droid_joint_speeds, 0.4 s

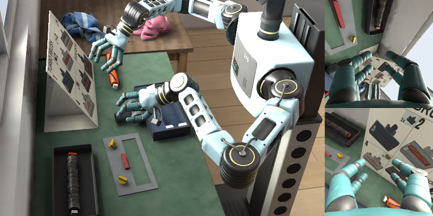R joints 71 66 -62 115 -109 59 -76, 570 -207 995, 63 33 -70, 54 -83 10, 56, tips 19 -37 131, 19 36 131, -19 36 131, -19 -35 131. L joints 76 50 -76 131 -143 71 91, 516 71 994, 77 -28 -57, 64 23 74, 30, tips 19 23 131, 19 -23 131, -19 -23 131, -19 23 131. Torso joints 633. Base. Camera 629 1159 1905, -16 -76 -63, -98 18 4

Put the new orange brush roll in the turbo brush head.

[0.02, 0.11, 0.11, -0.09, 0.23, 0.37, 0.98, 0.50, 0.000, 0.000, 0.000, 0.000, 0.000, 0.000, 0.000, 0.000, 0.000, 0.000, 0.000, 0.000, 0.00, 0.00, 0.00, 0.00, 0.00, 0.00, 0.00, 0.73, 0.000, 0.000, 0.000, 0.000, 0.000, 0.000, 0.000, 0.000, 0.000, 0.000, 0.000, 0.000, 0.000, 0.000, 0.000, 0.000]
